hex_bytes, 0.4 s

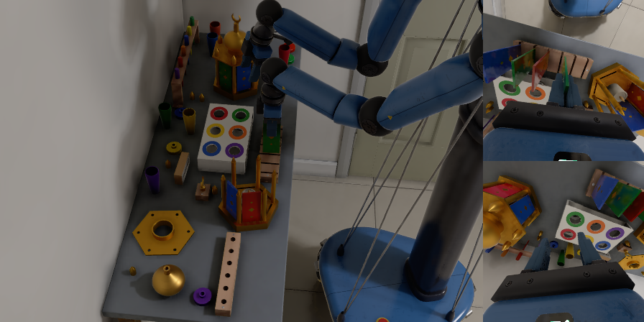R 23 1191 1484, -24 97 6, 37 14 -92, 54. L 87 1264 1296, 1 100 0, -6 0 -100, 8. Base. Camera 1404, 0 73 68, 100 0 0

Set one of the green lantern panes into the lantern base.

8008008008008008006C58ADA3D7547EC84D4A4FFF800800800
